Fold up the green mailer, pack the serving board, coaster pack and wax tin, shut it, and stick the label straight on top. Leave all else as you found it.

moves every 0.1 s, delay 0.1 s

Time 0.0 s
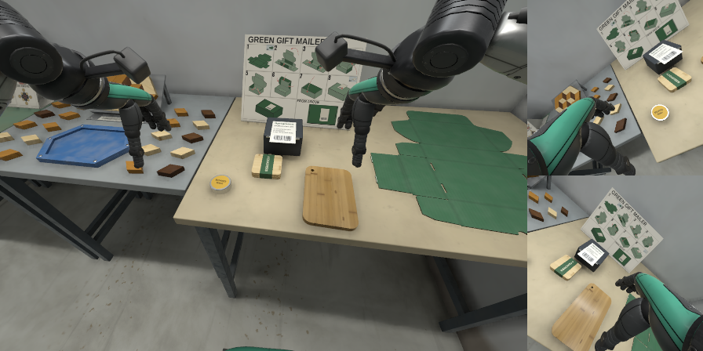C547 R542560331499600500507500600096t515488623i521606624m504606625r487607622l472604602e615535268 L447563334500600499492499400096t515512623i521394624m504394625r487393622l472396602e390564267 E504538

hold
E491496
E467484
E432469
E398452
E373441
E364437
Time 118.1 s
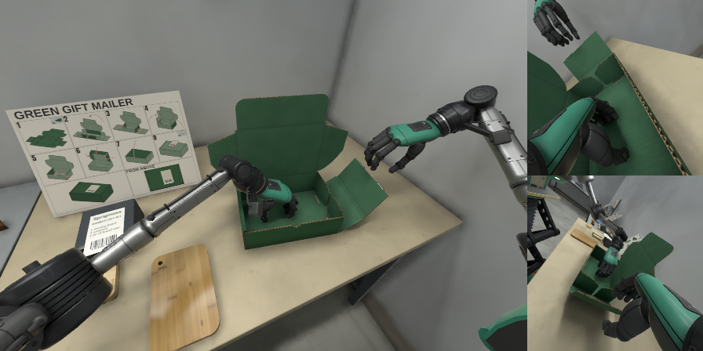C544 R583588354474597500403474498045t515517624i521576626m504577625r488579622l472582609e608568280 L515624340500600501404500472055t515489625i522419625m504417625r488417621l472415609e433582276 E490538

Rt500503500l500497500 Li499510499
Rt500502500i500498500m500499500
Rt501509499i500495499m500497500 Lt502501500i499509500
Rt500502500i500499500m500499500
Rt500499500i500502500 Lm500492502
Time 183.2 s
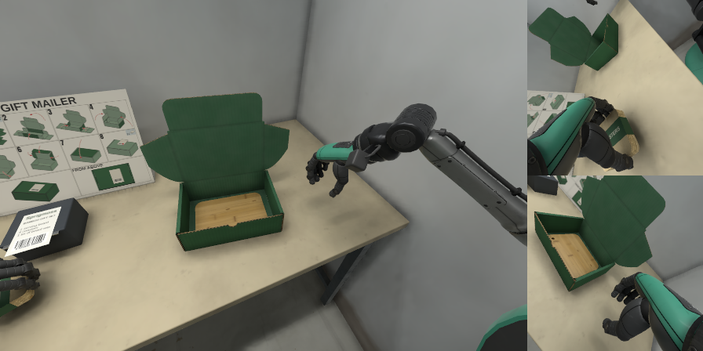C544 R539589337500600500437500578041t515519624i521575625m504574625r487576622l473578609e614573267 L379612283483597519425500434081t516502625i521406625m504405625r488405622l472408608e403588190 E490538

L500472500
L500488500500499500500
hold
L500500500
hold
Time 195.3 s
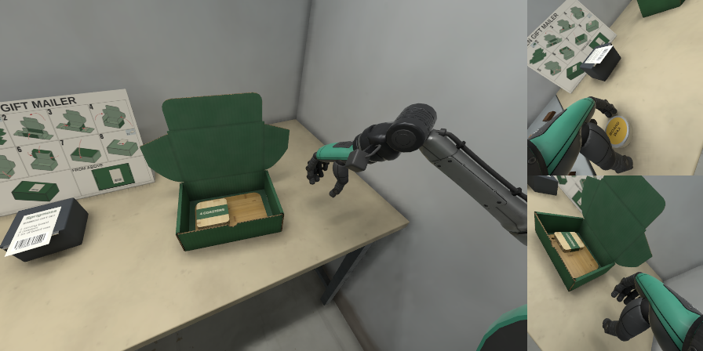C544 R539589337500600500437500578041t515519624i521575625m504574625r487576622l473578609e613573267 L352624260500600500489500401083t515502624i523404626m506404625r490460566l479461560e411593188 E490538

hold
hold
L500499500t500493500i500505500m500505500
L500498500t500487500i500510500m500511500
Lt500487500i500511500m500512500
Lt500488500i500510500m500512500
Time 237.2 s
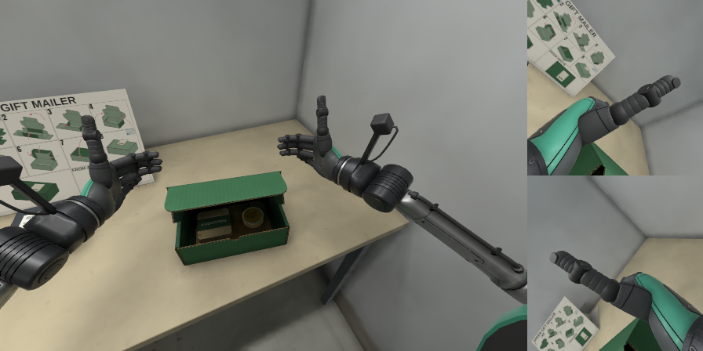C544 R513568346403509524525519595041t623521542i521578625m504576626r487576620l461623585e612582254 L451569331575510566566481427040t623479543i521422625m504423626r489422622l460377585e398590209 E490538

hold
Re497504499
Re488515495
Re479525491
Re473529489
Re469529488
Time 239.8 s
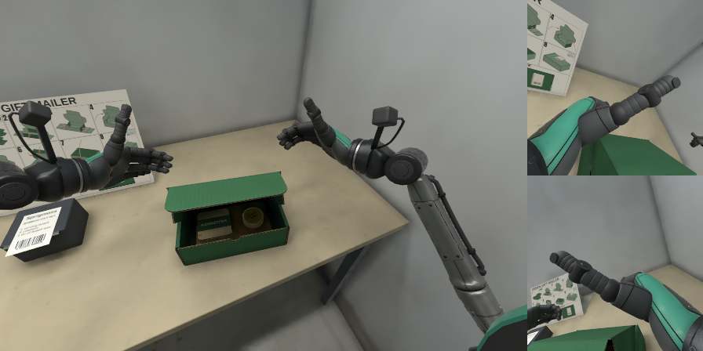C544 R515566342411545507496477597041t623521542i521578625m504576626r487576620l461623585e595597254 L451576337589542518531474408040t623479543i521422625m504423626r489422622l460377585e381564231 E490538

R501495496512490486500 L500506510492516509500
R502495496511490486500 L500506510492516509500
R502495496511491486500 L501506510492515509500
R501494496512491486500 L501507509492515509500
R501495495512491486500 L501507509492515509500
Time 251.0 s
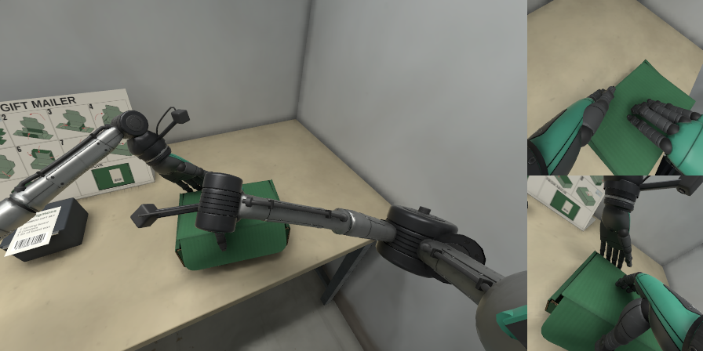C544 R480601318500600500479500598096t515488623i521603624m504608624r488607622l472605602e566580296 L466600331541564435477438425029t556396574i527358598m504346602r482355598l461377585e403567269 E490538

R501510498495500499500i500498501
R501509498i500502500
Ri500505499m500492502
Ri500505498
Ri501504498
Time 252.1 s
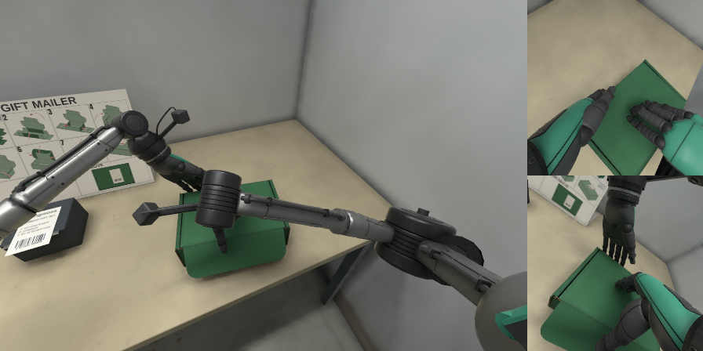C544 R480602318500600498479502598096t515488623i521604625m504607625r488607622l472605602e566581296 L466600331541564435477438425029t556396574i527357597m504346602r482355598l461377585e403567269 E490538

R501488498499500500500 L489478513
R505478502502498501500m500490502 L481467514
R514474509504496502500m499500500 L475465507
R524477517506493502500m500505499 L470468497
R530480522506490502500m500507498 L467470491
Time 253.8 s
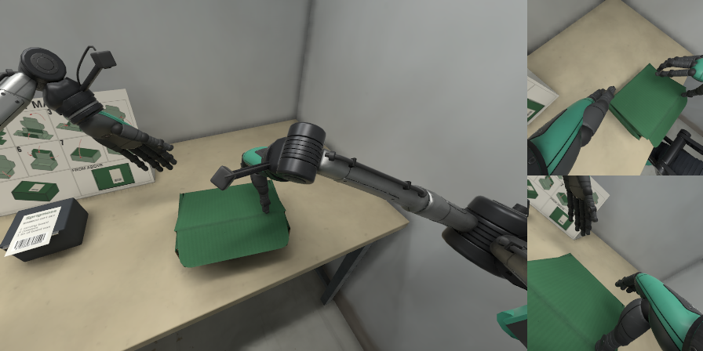C544 R498586332494599513459486590096t515488623i521604625m504606625r488607622l471605602e591571292 L442575330541564435477438425029t556396574i527357597m504346602r482355598l461377585e395556266 E490538

hold
hold
hold
hold
hold
L500500500
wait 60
R486494489503504501500 L514511505
R471489478507509503500 L528522509
R462486472510511503500 L537530512
R463488472510511503500 L535529511
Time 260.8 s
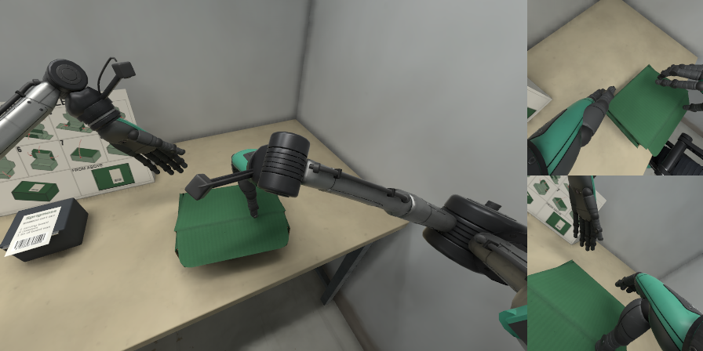C544 R489583326493598521469478592096t515488623i521604625m504606625r487607622l471605602e580574296 L451582333540564434477438425029t556396574i527357597m504346602r482355598l461377585e399559269 E490538

R470495472508509502500 L533531508
R479504471506507502500e466505504 L529531504e510511504
R491517471503504501500e485508498 L523532498
R500525474 L517531493
R503526486 L511521489
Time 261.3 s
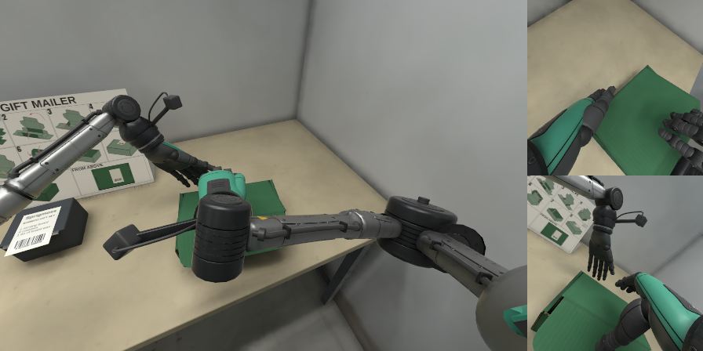C544 R481585313493595530479469593096t515488623i521604625m504606625r487607622l471605602e566577298 L463596334541564434477438425029t556396574i527357597m504346602r482355598l461377585e404564271 E490538

R501519500 L506508488
R499510505 L502500493
R499504503
hold
hold
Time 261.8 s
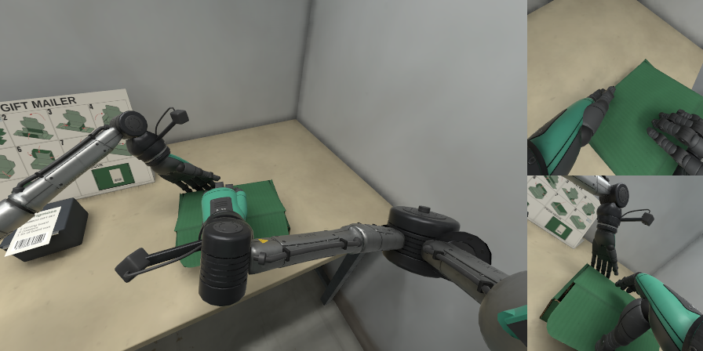C544 R481592312493595530479469593096t515488623i521604625m504606625r487607622l471605602e569580296 L466600330541564435477438425029t556396574i527357597m504346602r482355598l461377585e403567268 E490538

L500499499
hold
hold
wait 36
R499504505
R498508510
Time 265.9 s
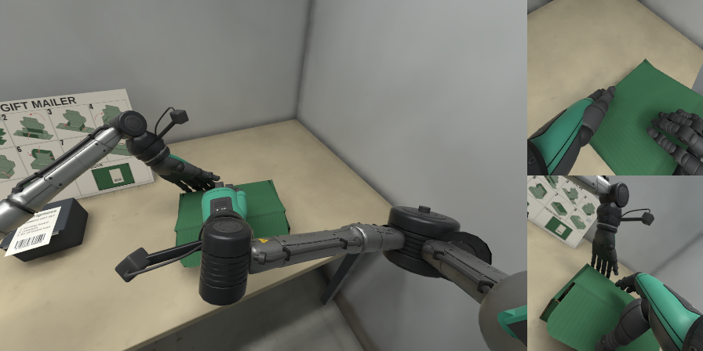C544 R481593313493595530479469593096t515488623i521604625m504606625r487607622l471605602e569580296 L466600330541564435477438425029t556396574i527357597m504346602r482355598l461377585e403567268 E490538

R497509514
R497506515
R497501515
R497497514t501502501
R497492513e498493505
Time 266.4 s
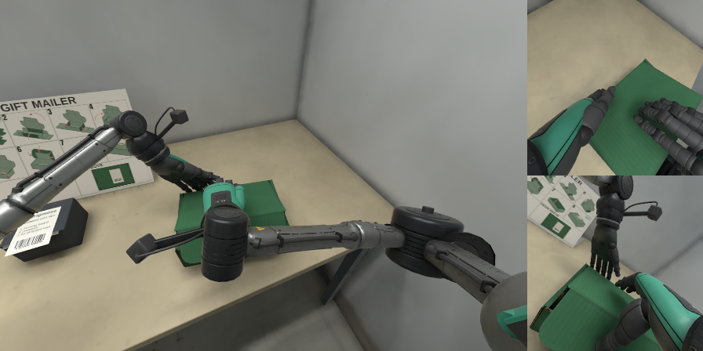C544 R479595320493595530479470593096t515485622i521604625m504606625r487607622l471605602e569579296 L466600330541564435477438425029t556396574i527357597m504346602r482355598l461377585e403567268 E490538

R497489511t501504501e497492506
R497488510
R498489510t500506502 Li499500500
R499493507t500506502 Ll499500500
Rt500507502
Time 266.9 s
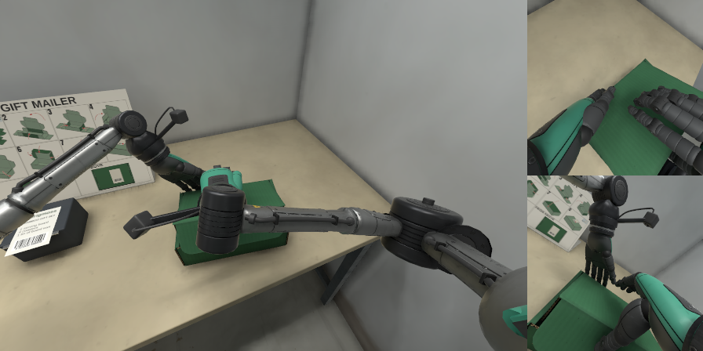C544 R478590324493595529479470593096t515484622i521604625m504606625r487607622l471605602e568577298 L466600330541564435477438425030t556396574i527356596m504346602r482355598l460377585e403567268 E490538

Rt500509502 Li500501501
Rt500509502 Ll500501501
Li500501502
R500500501t500505501
Rt500503500 Li500502502
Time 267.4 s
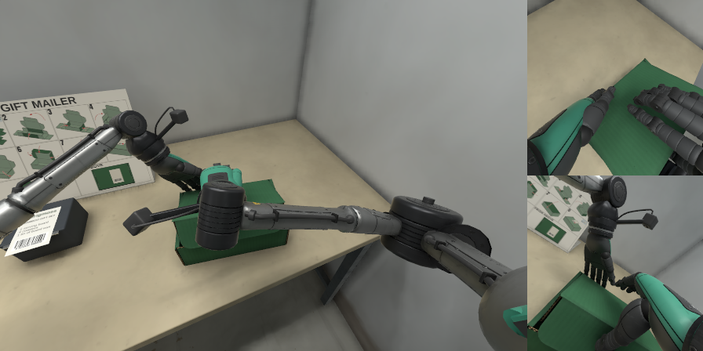C544 R478590325493595529479470593096t515489623i521604625m504606625r487607622l471605602e568576298 L466600331541564435477438425030t556396574i527355595m504346602r482355598l460377585e403567268 E490538

Li500502502
Li500501501
Rt501503501 Li500502502l501501501
Rt501504501
Li500503503
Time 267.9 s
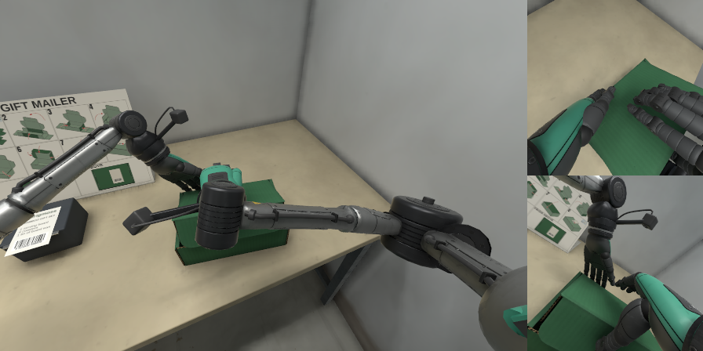C544 R478589325493595530479470593096t515488622i521604625m504606625r487607622l471605602e568576298 L466600330541564435477438425030t556396574i527356596m504346602r482355598l460377585e403567268 E490538

Ll500501502
hold
hold
Ll500503503
Li500502503
hold
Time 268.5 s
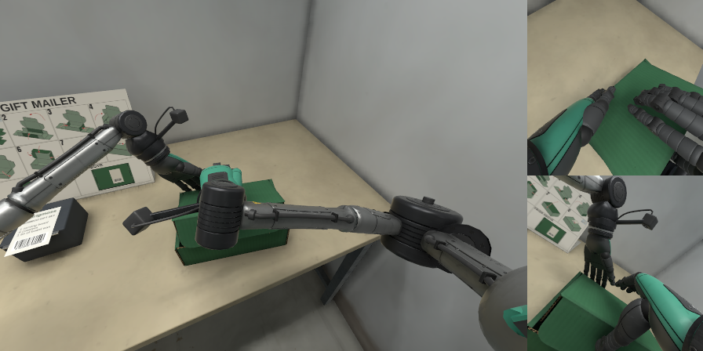C544 R478589325493595529479470593096t515489622i521604625m504606625r487607622l471605602e568576298 L466600331541564435477438425029t556396574i527357597m504346602r482355598l460377586e403567268 E490538

Ll500501501
Li500502502l500501500
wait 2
Ll501501502
Ll501501501
Ll501501502
Li501503503
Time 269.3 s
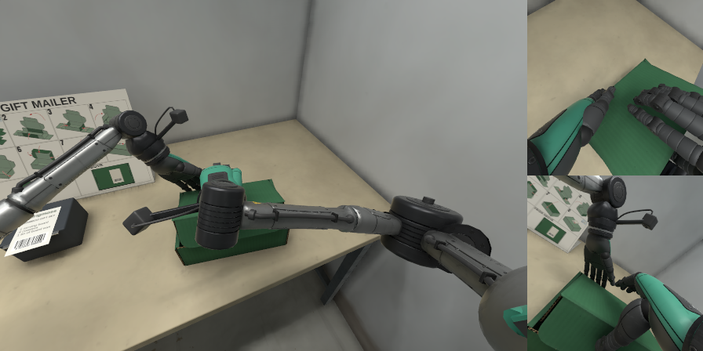C544 R478589325493595529479470593096t515489622i521604625m504606625r487607622l471605602e568576298 L466600331541564435477438425029t556396574i527356596m504346602r482355598l460377585e403567268 E490538

hold
Ll500501501
hold
hold
Li500502503l500500501
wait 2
Li500502502l500503503
Li500503502l500504504
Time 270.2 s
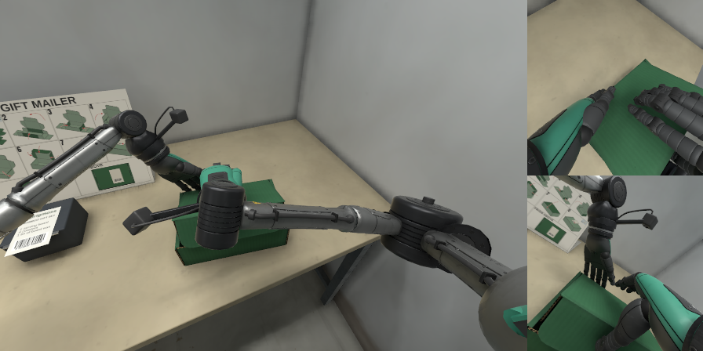C544 R478589325493595529479470593096t515489622i521604625m504606625r487607622l471605602e568576298 L465600331541564435477438425029t556396574i527357597m504346602r482355598l460377585e403567268 E490538

Li500502502l500502502
Ll500500499
Li500502503
Li500502502
hold
Ll500499500
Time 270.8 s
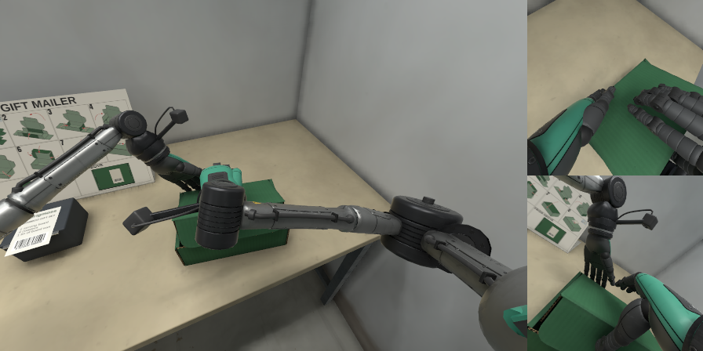C544 R478589325493595530479470593096t515489622i521604625m504606625r487607622l471605602e568576298 L466600331541564435477438425029t556396574i527356596m504346602r482355598l460377585e403567268 E490538

hold
Li500503503l500501501
Ll500501500
Ll500501500
Li500503504l500501501
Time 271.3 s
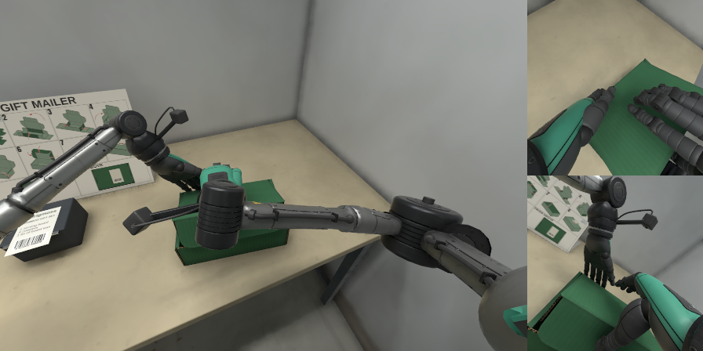C544 R478589325493595529479470593096t515489622i521604625m504606625r487607622l471605602e568576298 L466600330541564435477438425029t556396574i527357596m504346602r482355598l460377584e403567268 E490538

Ll500500501
Ll500501501
Ll500500501
hold
hold
Ll501502502
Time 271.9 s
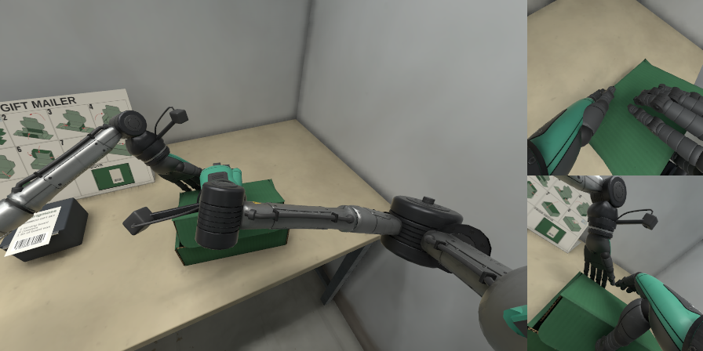C544 R478589325493595529479470593096t515489622i521604625m504606625r487607622l471605602e568576298 L466600331541564435477438425029t556396574i527357597m504346602r482355598l460376584e403567268 E490538

Ll501503503
hold
Ll500500499
hold
R500500501
R499498505501501500500 Ll500501501
R498496510 Ll500500501
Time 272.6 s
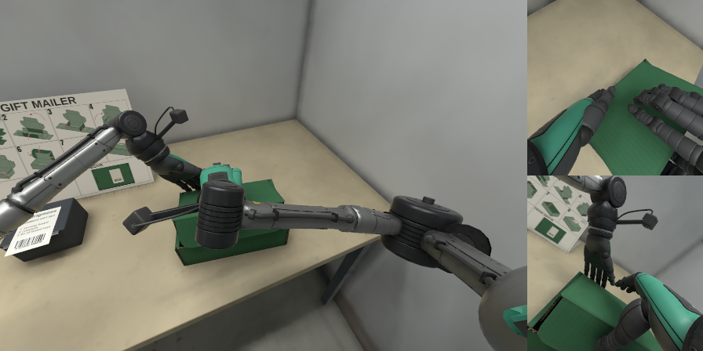C544 R478589325493595529479470593096t515489622i521604625m504606625r487607622l471605602e568576298 L466600331541564435477438425029t556396574i527357597m504346602r482355598l460377585e403567268 E490538

R497497514 Ll500499500
R497499515500501500500 Li501503503
R498500511 Ll500501501
hold
hold
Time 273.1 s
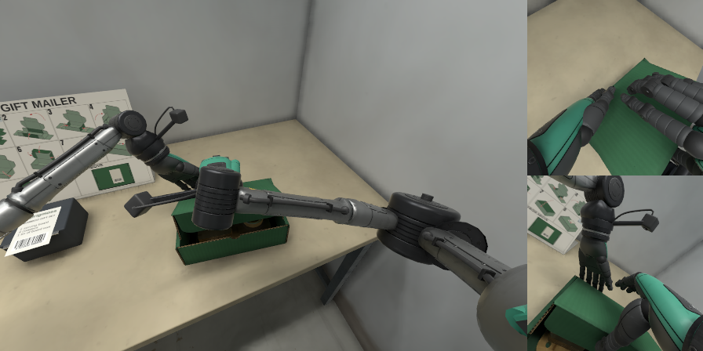C544 R477588330494595529480470593096t515487622i521604625m504606625r487607622l471605602e567575299 L465600331541564435478438425030t556396574i527356595m504346602r482355598l460377584e403567268 E490538

hold
Rt502505502 Li501505505
hold
hold
Rt502507502 Li501505506l500501502
hold
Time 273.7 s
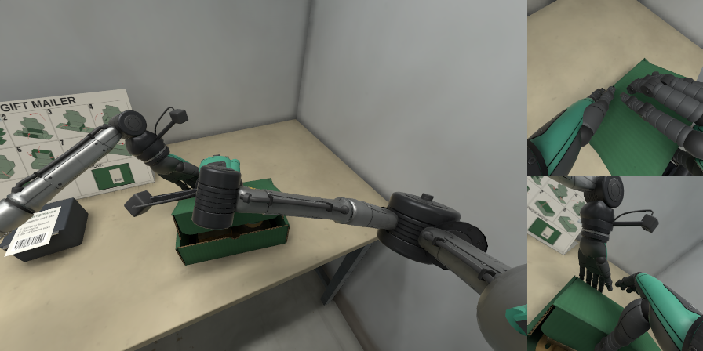C544 R477588330493595529480470593096t515484621i521604625m504606625r487607622l471605602e567575299 L465600331541564435478438425030t556396574i527356596m504346602r482355598l460377584e403567268 E490538

hold
Ll500502502
hold
hold
Ll501502502
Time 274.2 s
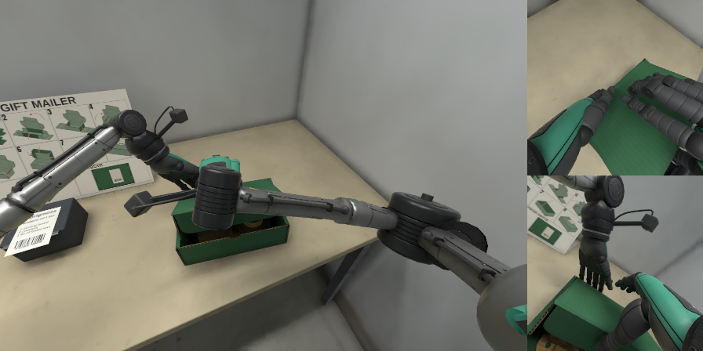C544 R477588330494595529480470593096t515487622i521604625m504606625r487607622l471605602e567575299 L465600331541565435477438424029t556396574i527357597m504346602r482355598l460377585e403567268 E490538

Ll501501501
Rt503505501
hold
Ll501501500
Ll501501500
Ll501501499
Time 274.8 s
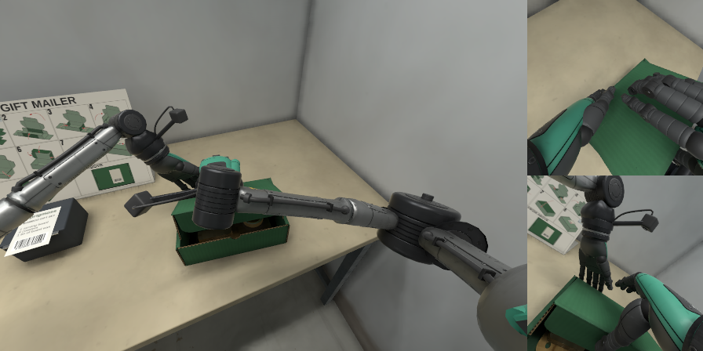C544 R477588330494595529480470593096t515487622i521604625m504606625r487607622l471605602e567575299 L465600331541565435477438424029t556396574i527357598m504346602r482355598l460377586e403567268 E490538

Li501503503l501500498
Ll500499497
Ll500500498
Li502505505l500501502
hold
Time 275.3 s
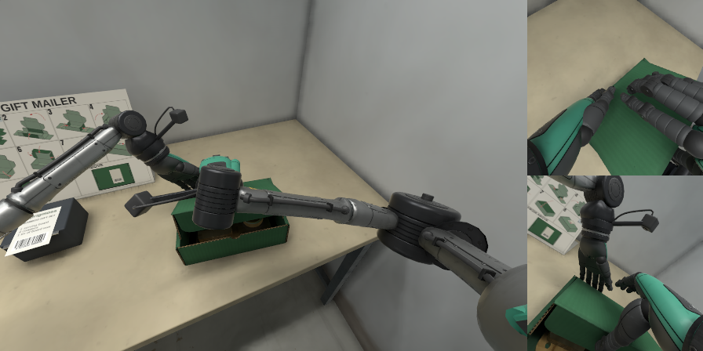C544 R477588330494595529480470593096t515488622i521604625m504606625r487607622l471605602e567575299 L465600331541564435478438425030t556396574i526356596m504346602r482355598l461377584e402567268 E490538

Rt501509503i500496501m500496500r500497500l501498501 Li502505506
R500503500498500500500t500508503i500491501m500490501r500491500l501493504 Li502505506
R500505498496499499500t500509502i500489500m500487500r500488500l501492504
R501506498495499499500t501508502m500488500r500488500l500493504 Li502506506
R501506498495499499500t501511503i500504500m500501500r500497500l500497501
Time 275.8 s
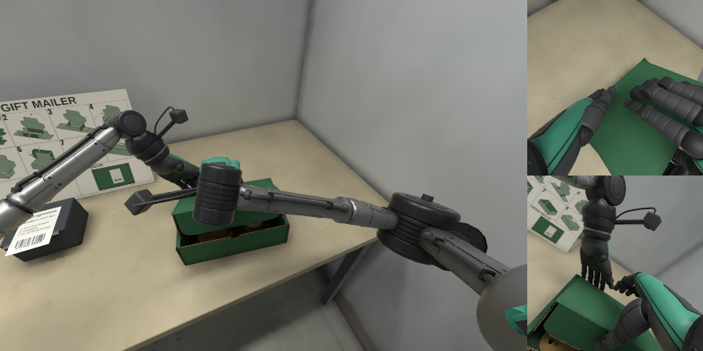C544 R477589329494597525478475594089t514488623i521592625m504593625r488594622l472597606e567575299 L465600331541564435478438425030t556396574i527356596m504346602r482355598l461378585e403567268 E490538

R501507497494500499500t501523505i500499502m500502501 Ll499501502
R501508495494500498500t501539503i500489502m500497500
R502508496494500498500t502548500i500480502m500491500 Ll499500500
R502509498495500498500t503542498 Ll500500499
R501510500496500499500t504534493i500489498m500493499r500496500l499500500 Ll500500501
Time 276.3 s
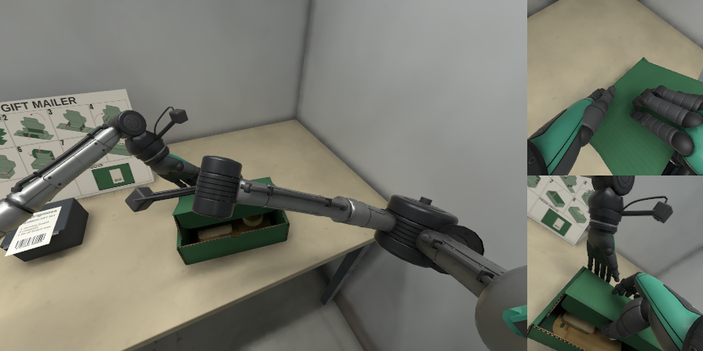C544 R478591327496599515477485596051t514518627i521581628m504589626r487595622l473592608e566576299 L465600331541564435478438424030t556396574i526356595m504346602r482355598l459377585e402567269 E490538

R501511497496500499500t503529488i500474491m500483497r500493500l499498501 Li502507508
R501514497495501498500t503519491i500478494m500482497r500489500l499493501e501501499
R502515496494500498500t501505497i500484497m500487499r500486500l500489500 Ll501500500
R502518494t501496501i500489499m500490500r500485500l500487500 Ll501501500
R502520492493500498500t501496501i500493499m500492501
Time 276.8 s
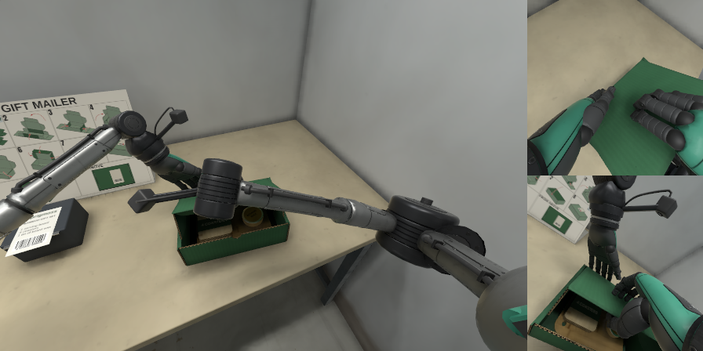C544 R478594326496599514477485596040t515525623i521580625m504582624r487579622l473579609e567577298 L465600331541564435478438424029t556396574i527356597m504346602r482355598l460377585e403567268 E490538

R502520492492500497500t500497501i500495500m500494501r500499500l500496500
R502519494r500498499 Li503507507l500499500
R501515496492500498500t500506500i500495500
Rt500508500i500495500
Rt500509500i500495500m500493501 Ll500499499
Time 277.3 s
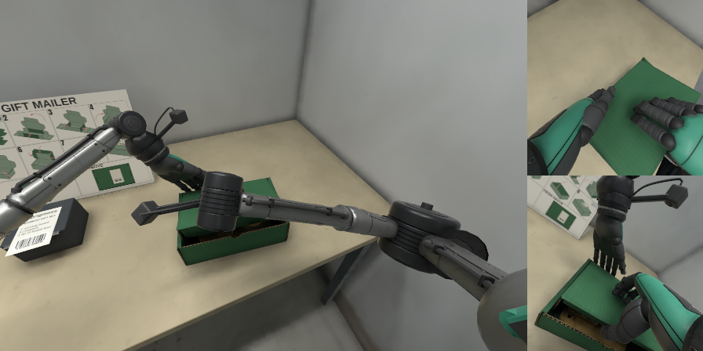C544 R478597324497599512477487597058t515509625i521582625m504583624r487577621l473575609e567578297 L465600331541564436478438424029t556396574i527356596m504346602r482355598l460376585e402567268 E490538

R501509499t501509500i500496500m500494501 Ll499500500
Ll500501501
Rt501509500 Li502507507
hold
hold
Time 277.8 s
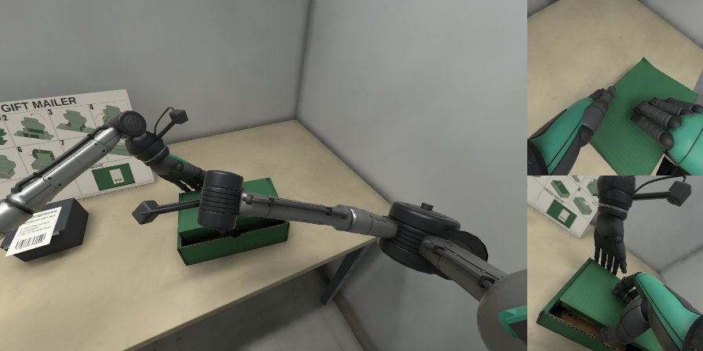C544 R478598323497599510477489597061t515506625i521581626m504583625r487577621l473575609e567578297 L465600331541564436478438424029t556396574i527357597m504346602r482355598l460377585e402567268 E490538

hold
R501506498t500509500i500498500m500495501r500501501l500501500
R502505496496499499500t500501501i500506501m500504502r500510502l499510500
R503505495t500489500i500518501m500516502r500521501l499522497
R503504495496499499500t500483498i500521499m500519501r500522500l500524494
R503503495496499499500t500484497m500520499r500516498
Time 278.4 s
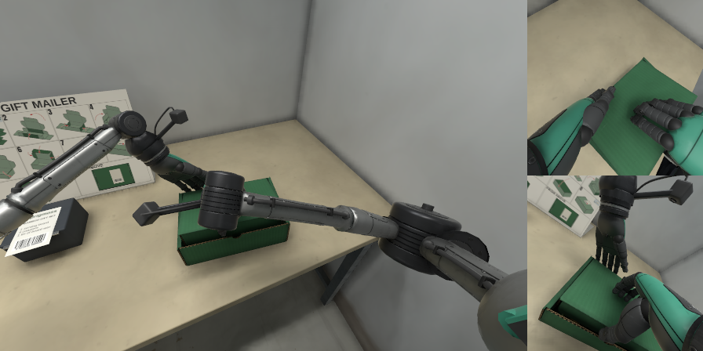C544 R479599322498600508476491597081t515498625i521595627m504593627r487592623l471592608e568579296 L465600331541564435478438425029t556396574i527358598m504346602r482355598l460377585e403567268 E490538

R502502495496499499500i500507498m500510499r500511499l500508496 Li501504504
R502502495496500499500t500497499m500504499r500506499l500504498 Li500501502
R501502496496500499500t500501500 Li500501501
R501503496496500499500 Li499502502
R501506496496500499500m500498500
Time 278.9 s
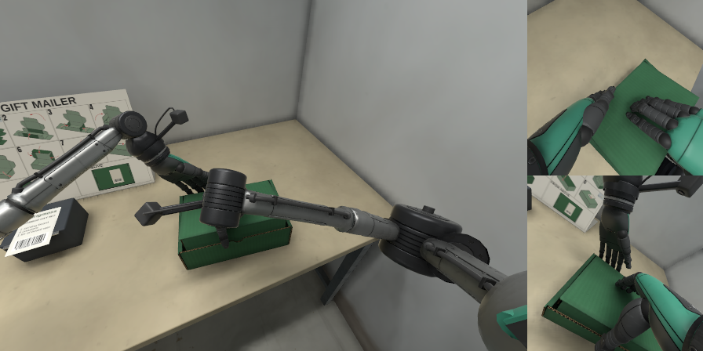C544 R480600320499600503475497597096t515487623i521605624m504608625r487606622l472604602e568579296 L466600330541564435477438425027t556396574i528361602m504346602r482355598l460377585e403567268 E490538

R501508496495500498500 Li499500500
R501509497495500498500m501495501
R500509498495500499500i501500500 Li500499499
R500510499m500493502 Li500498498
R500508499m500492502 Li500497497
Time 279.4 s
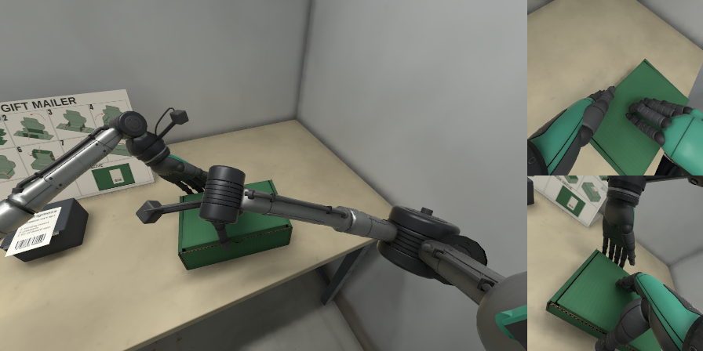C544 R480602319500600497475503597096t515488623i521605624m504610624r487607621l472604602e568580296 L466600330541564435477438425027t556396574i527360601m504346602r482355598l460377585e403567268 E490538

Ri500501500 Li500497496
Rm501491502
hold
Rm501490502
hold
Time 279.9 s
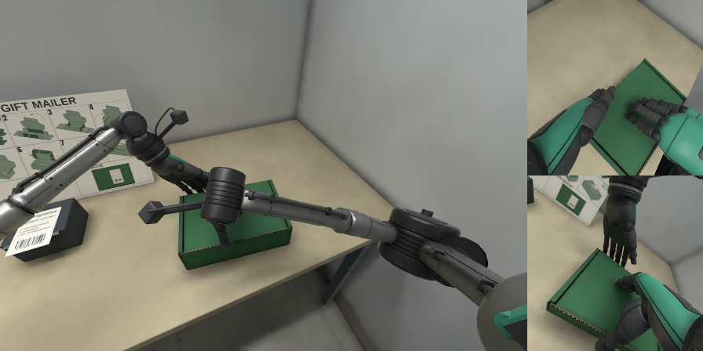C544 R480603319500600497475503597096t515488623i521606624m504608625r487607621l472604602e568581295 L466600330541564435477438425029t556396574i527357597m504346602r482355598l460377585e403567268 E490538

Rm500490502
Rm500490502
Rm500490502
Rm500490502
Rm500490502
Rm500490502
hold
Rm501490502
hold
hold
hold
Rm500491502
hold
hold
hold
hold
hold
hold
hold
Rm500492501
hold
hold
hold
hold
hold
Rm500493501
hold
hold
hold
hold
hold
Rm500493502
hold
Rm500494502
hold
hold
hold
hold
hold
hold
Rm501494501
hold
hold
hold
Rm500494501
hold
hold
hold
hold
hold
Rm500495501
hold
hold
hold
hold
hold
hold
hold
hold
Rm500495502
hold
hold
hold
hold
hold
hold
hold
hold
hold
hold
Rm501495501
hold
hold
hold
Rm500495501
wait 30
R502492494500500499500 L494486505500498500500
R505481492502499500500 L487472509500497500500
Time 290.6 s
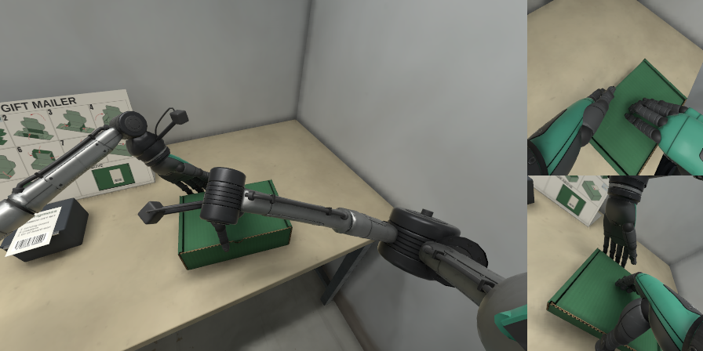C544 R480603319500600497475503597096t515488623i521606624m504606625r487607621l472604602e568581296 L466600330541564435477438425029t556396574i527357597m504346602r482355598l460377585e403567269 E490538

R512473498504496502500m500499500 L479464507501497500500
R520475509505494502500m500504499 L475466498500498500500
R528479519506491502500e538485499 L470469491
R532481525507490502500 L467470487
R535482528507489503500 L465472486
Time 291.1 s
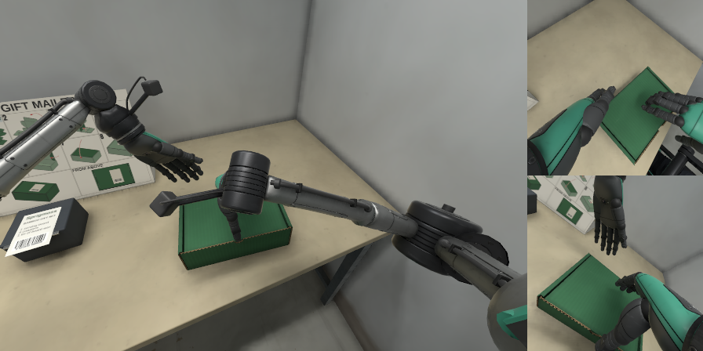C544 R489592322498600505466494594096t515488623i521606624m504605625r487607621l472604602e581575295 L454584331543564437480438424029t556396574i527357597m504346602r482355598l460377585e396560266 E490538

R533484526506489503500m500501500 L467473486
R521489517504493502500 L479483491
R508496507 L491493496
hold
R500501500
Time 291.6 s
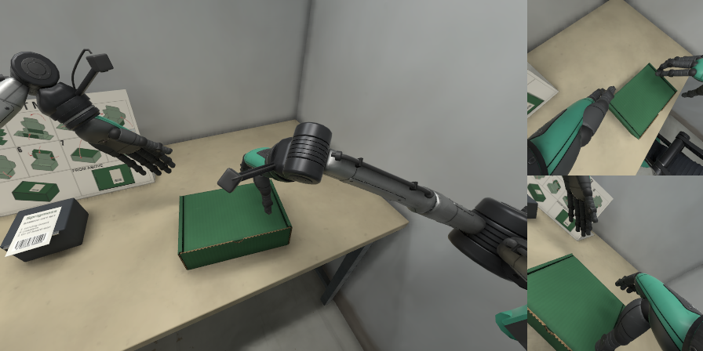C544 R499586331493599512455486588096t515488623i521606624m504606625r487607621l472604602e593571291 L443575326543564437480438424029t556396574i527357597m504346602r482355598l460377585e392557262 E490538

hold
hold
L501499500
L501499500
R500500500 L501499500
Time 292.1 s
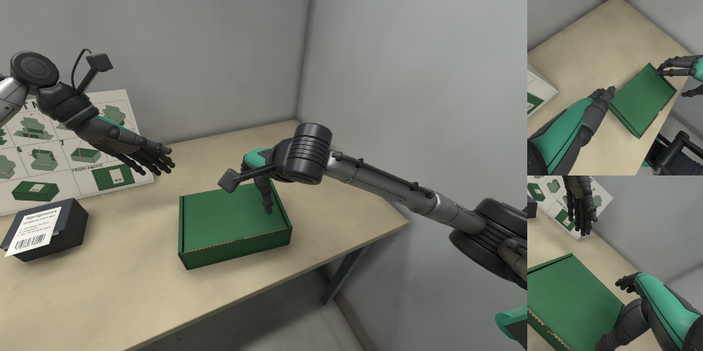C544 R499586331494599512456486589096t515488623i521606624m504606625r487607621l472604602e593571291 L443575326543564436480438424029t556396574i527357597m504346602r482355598l460377585e392557263 E490538

hold
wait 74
E510499
E535495
E569491
E600486
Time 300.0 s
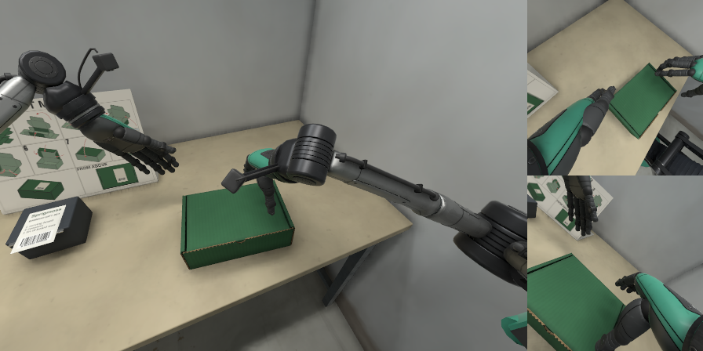C544 R503587331494599512459486590096t515488623i521606624m504606625r487607621l472604602e596571288 L446575328541564435477438425029t556396574i527357597m504346602r482355598l460377585e394557266 E492538

E615484
E610485
E585488
hold
hold
